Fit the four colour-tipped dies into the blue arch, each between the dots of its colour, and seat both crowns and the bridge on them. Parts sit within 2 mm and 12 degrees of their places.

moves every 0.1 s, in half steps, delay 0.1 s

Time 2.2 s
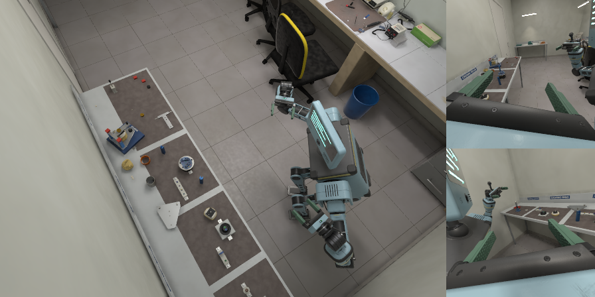C563 R600845486482507402402501518110e629914556 L606832349438507578575534557110e677895293

hold
R500494500e507492507 L502494500
R502480500e517472519 L502482500e486492502
R504466501e523454522 L502466500e475482502
R502454500500500502500e523442522 L502454500500500502500e478466500
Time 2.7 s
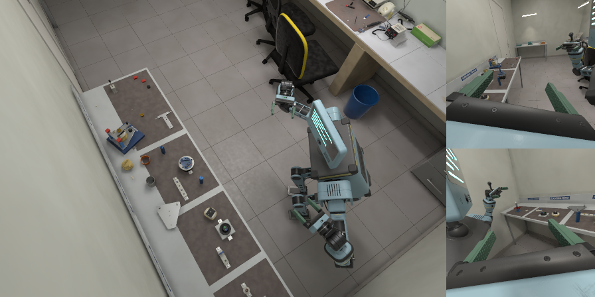C563 R601842486482507402402501518110e631911558 L607829349438507578575534557110e676894293

R500450500e517440517 L502450500e482460499
R500452500e512442512 L500452500e484458499
R500460500e512452510 L498458500e490462500
R500464500e511456508 L498464500e492466501
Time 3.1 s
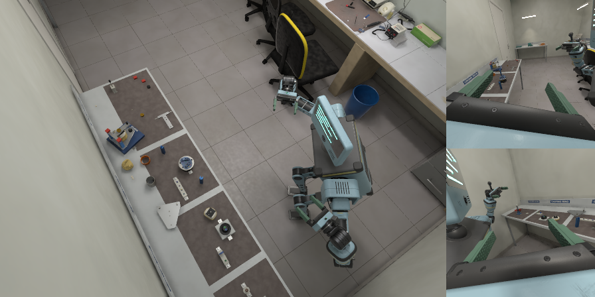C563 R601831486482507402402500518110e635898562 L607818349438507578575535557110e672886293

R500466500e511460506 L500466500e492470501
R498466500e513456508 L498466500e489468502
R496474499500500498500e517462509 L496474501500500498500e489476504
Re517476507 L496488501e489490504
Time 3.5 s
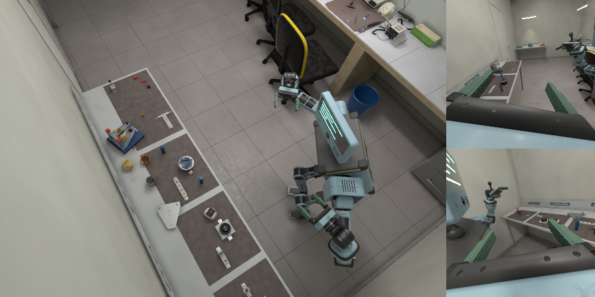C563 R601823486482507402402500518110e637889564 L607810349437507578575535557110e670878293

R498498502
hold
hold
hold
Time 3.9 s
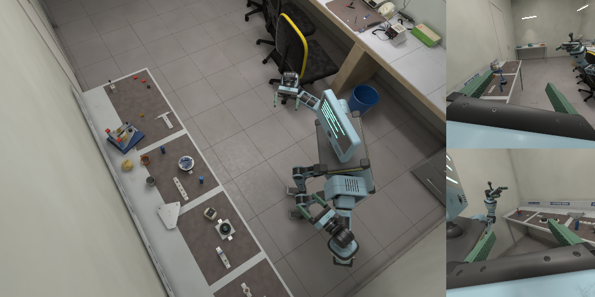C563 R600822486482507402402501518110e639886565 L606810349438507578575534557110e668877294

hold
B504501505
B513504516
B523508529
B533512542
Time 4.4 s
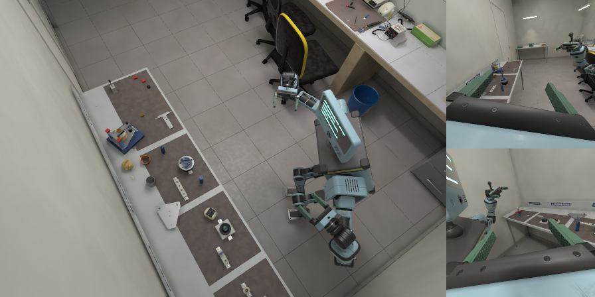C563 R598822484484507402401501516110e634886563 L607809347436507576573534558110e669877293

B542516552
B549519560
B554521567
B556522571
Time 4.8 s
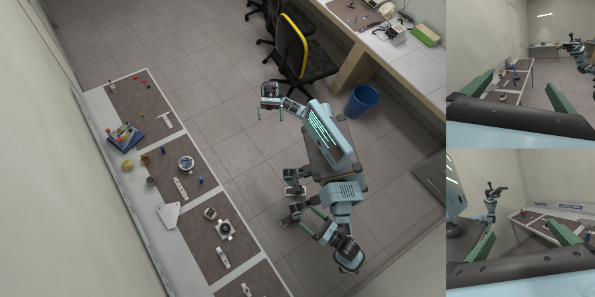C563 R573822461499507400400501501110e598886546 L603809327425507566564534569110e673877283

B558523575
R502500498 B558523575
B555522570
B552521566
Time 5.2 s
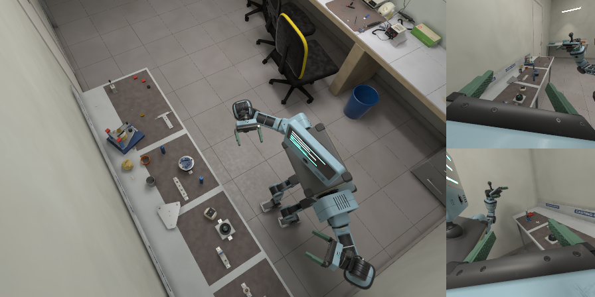C563 R545822422522507403402501478110e550886510 L604810298412507547547534582110e683877272

B546518558
B538514549
B529511538
B521507526
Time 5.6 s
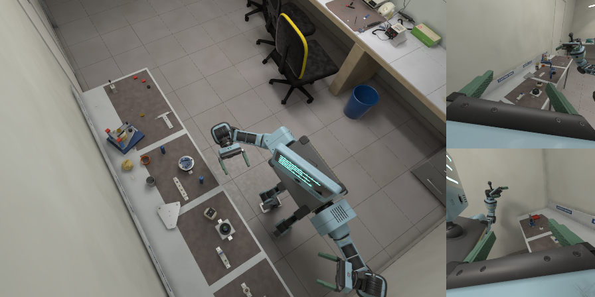C563 R529823386539507408408501461110e518886474 L609810275405507530531534589110e692877264

B510503513
hold
hold
hold
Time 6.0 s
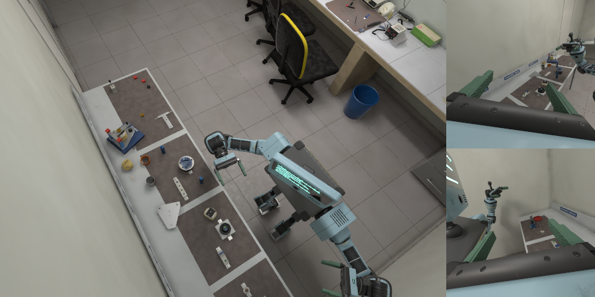C563 R526823376544507410410501456110e511886463 L612810269404507525526534590110e695877262

hold
hold
hold
hold
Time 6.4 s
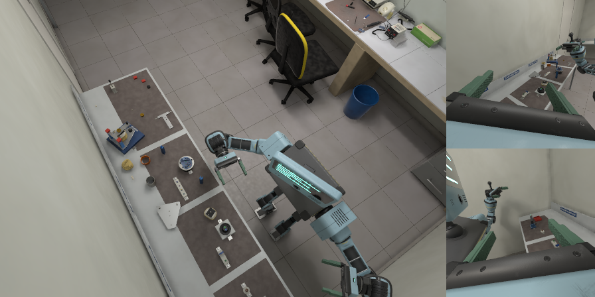C563 R526822377544507410410501456110e511886464 L612810270404507526526534590110e695877262

hold
R498500500500502500460
R491504505502506498460
R484510511504512499460
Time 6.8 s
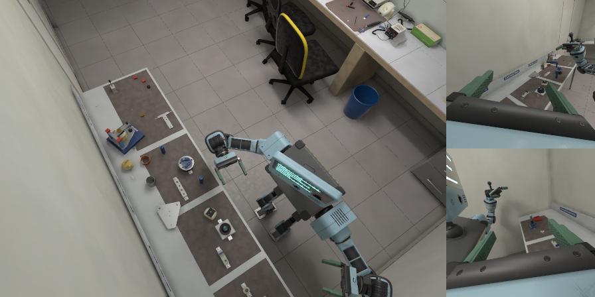C563 R526822377543507410410501457102e511886464 L612810270404507525526534590110e695877262

R473514516508522499460
R462520520511530498460
R460522524511532496471
R457524527511534496500
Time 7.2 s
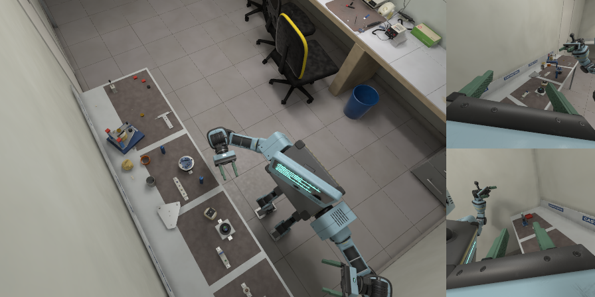C563 R520826380529512405404504472044e514884473 L612810270404507526526534590110e695877262

R455524527513534496500
R455524525513534496500
R455524525513534496500
R455524525513534496500
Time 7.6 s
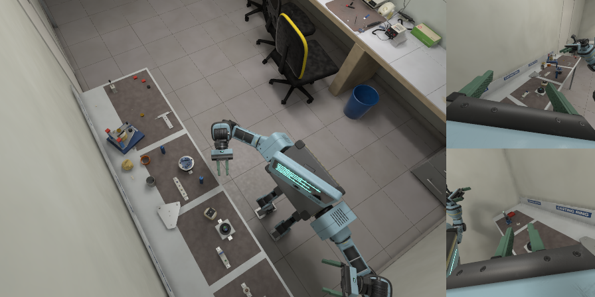C563 R510831386504520402400509498029e521880487 L612810270404507526526534590110e695877262

R455524525513536496500
R457524525513536496500
R457524527513534496500
R455524527512534498500
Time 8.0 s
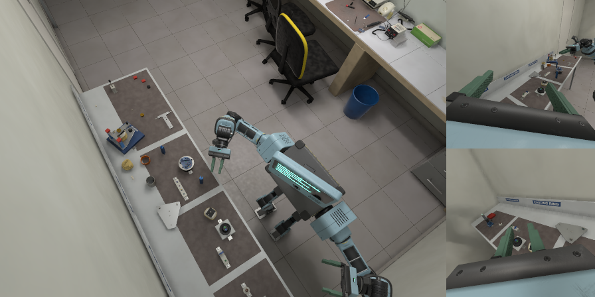C563 R501836391479530407404511525029e527873497 L612810270404507526526534590110e695877262

R455524525512534498500
R455522527513536496500e513470518
R457524527513536496500e501484504
R457524525513534496500e493490495
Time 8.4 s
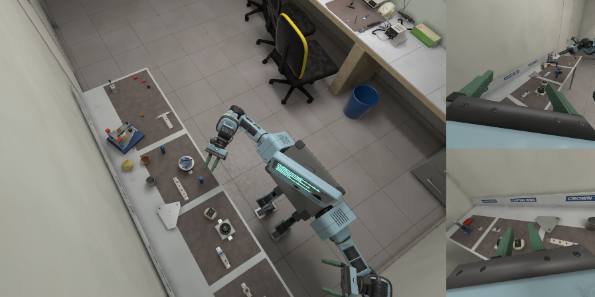C563 R491841397456539419414509551029e531866502 L612810270404507525526534590110e695877262

R458524523511534496500e486498487
R457524525513534496500
R462524522513534496500
R466524519513536496500
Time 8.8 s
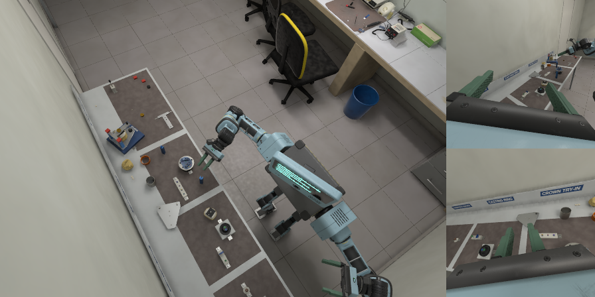C563 R481847402439547437431506572029e528866499 L612810270404507525526534590110e695877262

R471526515513536496500
R475528514511534496500
R477538514507534493500
R479546515504536490500e482506473
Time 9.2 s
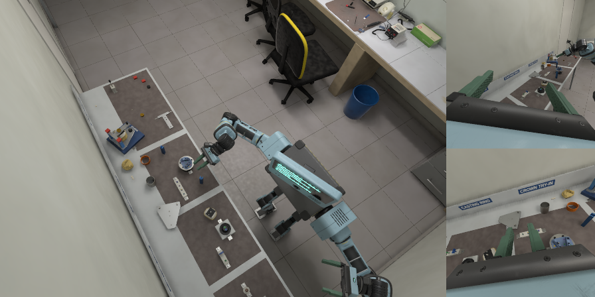C563 R474853406426554460452501588029e520870490 L612810270404507525526534590110e695877262

R484552510502536488500
R491550507502534488500
R497552504502534488500e480516464
R500550502502536488500e481502470
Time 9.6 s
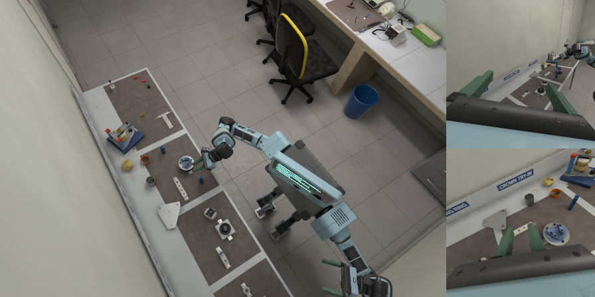C563 R471863409423561481478502597029e516872483 L612810270404507525526534590110e695877262

R500550502502536488500e482492473
R500548502502534488500e484490475
R500546500502530490500e486494475
R500540502501528492500e488494478
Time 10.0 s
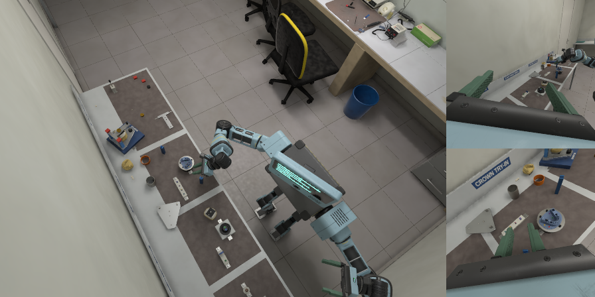C563 R470875409427568503505501600029e513872477 L612810270404507525526534590110e695877262

R500530502501522492500e490488484
R500520500501514494500e493484491
R500510500e498486500
Re501490506
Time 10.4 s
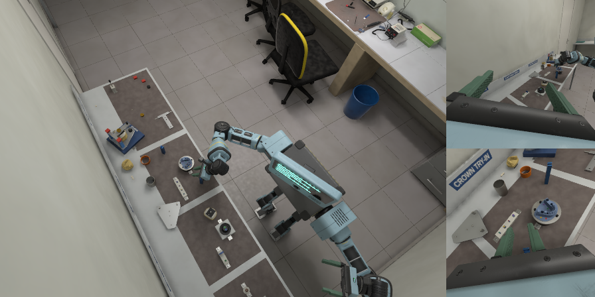C563 R470881409432572515521500598029e510869473 L612810270404507525526534590110e695877262

hold
R500500500
hold
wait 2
R493504491500508500494e492496485
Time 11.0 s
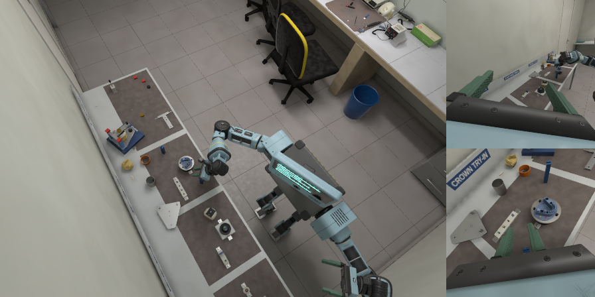C563 R470882409432572515522500598029e510868473 L612810270404507525526534590110e695877262

R485510479500516500500e485484471
R477518468500524502500e479470454
R468524458502530502500e475462433
R463524453502534502500e475462419
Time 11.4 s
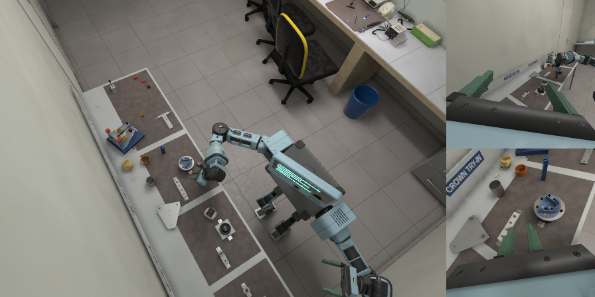C563 R466885404435571525536500593023e508864467 L612810270404507525526534590110e695877262

R463526453502536502500e480468414
R467524456501536504500e486476415
R470526459501536504500e492484415
R474534463502536502500e496496414
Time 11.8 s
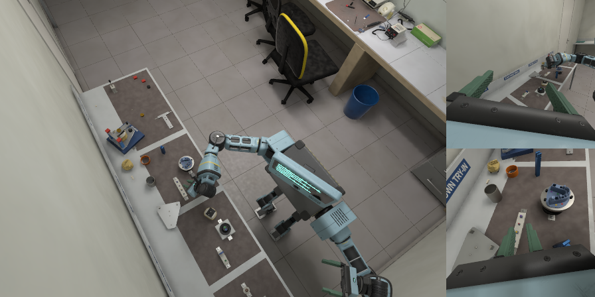C563 R458891394443570544560499580023e503857448 L612810270404507525526534590110e695877262

R479540468502536502500e501502419
R487548482502534502500e504504430
R493548491502530502500e507504448
R498542498500522502500e504502462
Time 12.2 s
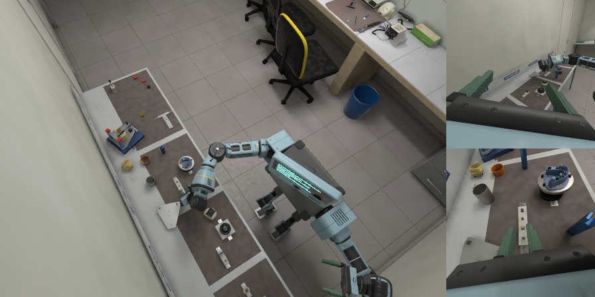C563 R454900388456568559580499560023e503857430 L612810270404507525526534590110e695877262

R500532500500514502500e504500478
R500526500500508500500e503498484
R502528500e502496490
R500518500e501492494
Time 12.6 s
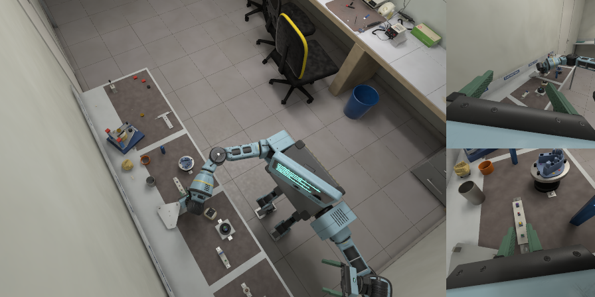C563 R454907388462567563586500552023e504857423 L612810270404507525526534590110e695877262

Re501490496
hold
R500500500
hold
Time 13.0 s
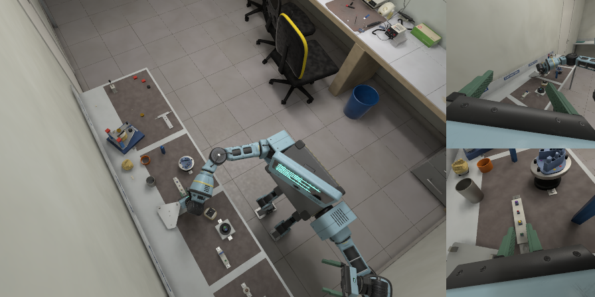C563 R454909388462568563585500552023e504856423 L612810270404507525526534590110e695877262

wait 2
R500508500
R498514500e501500494
R498514500e501496492
R500510500e501494494
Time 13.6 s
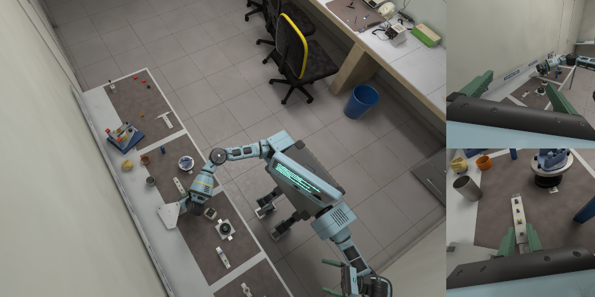C563 R454911388462568563585500552023e504856422 L612810270404507525526534590110e695877262

hold
R500502500
hold
R500500500500500500476
hold
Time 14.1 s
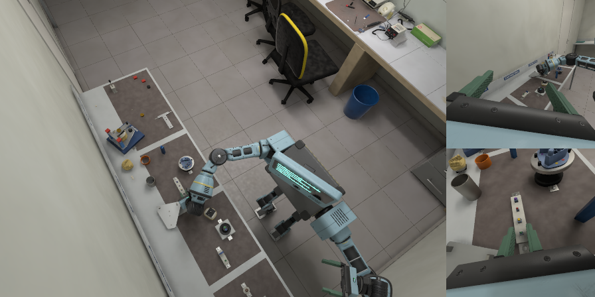C563 R454912388462568563585500552023e505855421 L612810270404507526526534590110e695877262

hold
hold
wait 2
R500486500
R500472500500496500500
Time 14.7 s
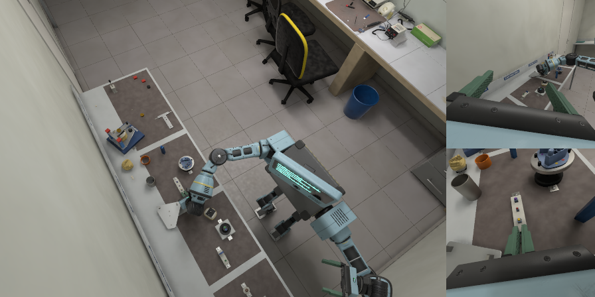C563 R454912388462568563585500552006e505855421 L612810270404507525526534590110e695877262

R500458500500486500500
R498450500500478500500
R498438502500472500500
R497432506500466500500
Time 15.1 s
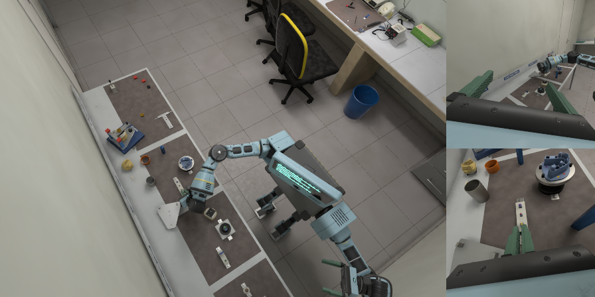C563 R454904388456568559580500560006e504850426 L612810270404507526526534590110e695877262

R499440520500464500500
R498452536500464500500
R498470546500464498500
R498484548500464498500
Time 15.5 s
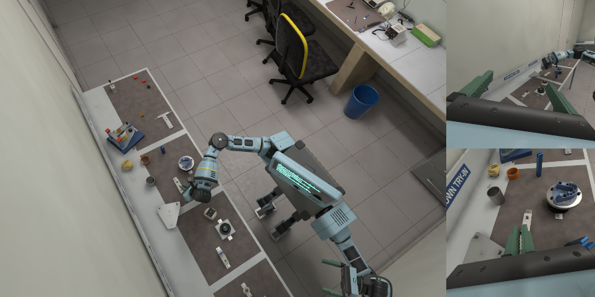C563 R454891393441567545561500579006e505841441 L612810270404507526526534590110e695877262

R498494559500464500500e519496603
R499498569500464500500e528504612
R498500573500464500500e537516618
R500500575500464500500
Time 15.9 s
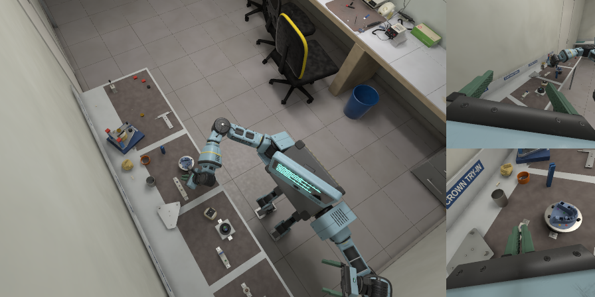C563 R453888405431568527537500593006e509841464 L612810270404507526526534590110e695877262

R500500575500464498500
R500500573500464500500
R500500571500464500500
R500500571502464500500
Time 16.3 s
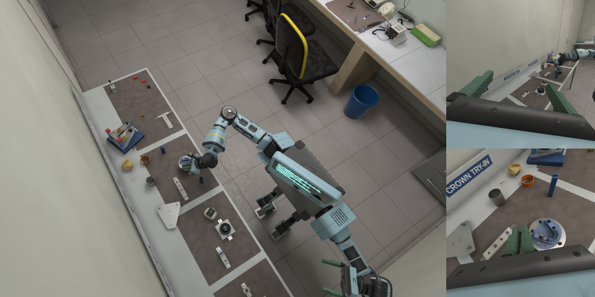C563 R453889422427568507509500600006e521849490 L612810270404507526526534590110e695877262

R500500559500468500500
R499502542500474500500
R499504532500482500500
R500506526500490500500
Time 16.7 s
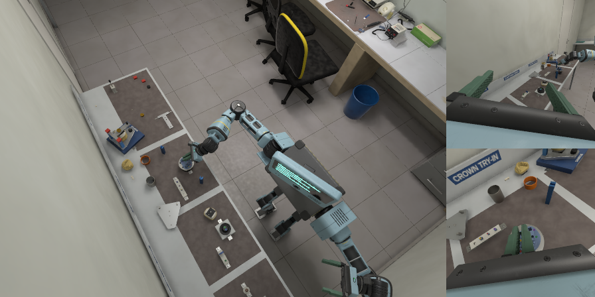C563 R453889435427567488485500599006e535859505 L612810270404507526526534590110e695877262

R501514518
R500520510
R499514504
R500506502
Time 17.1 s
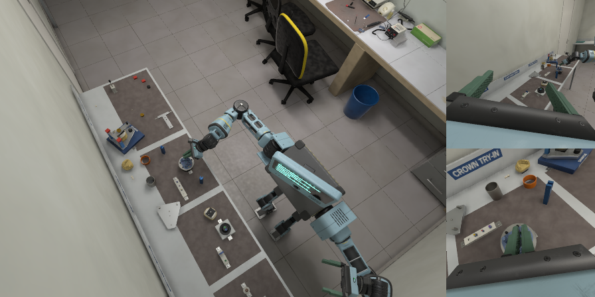C563 R453891439428567485480500598006e539862508 L612810270404507526526534590110e695877262

hold
hold
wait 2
R500500500502498500500
hold
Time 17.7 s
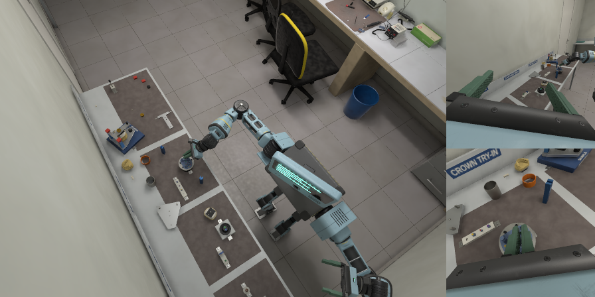C563 R453892439428567485480500598006e539862508 L612810270404507525526534590110e695877262

hold
R500506500
R500514498
R500516498
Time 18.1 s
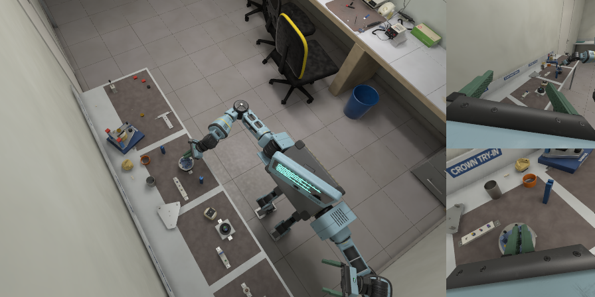C563 R453893439428567485479499598006e539862508 L612810270404507525526534590110e695877262

R500512500
R500510500
R500510500
R500508500
